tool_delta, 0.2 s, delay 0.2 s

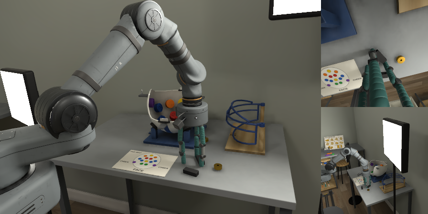R 89 421 754, 0 100 0, 100 0 10, 57. Base. Camera 437, -2 29 96, 100 7 0

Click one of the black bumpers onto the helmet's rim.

R500500496500501501495 B500500500
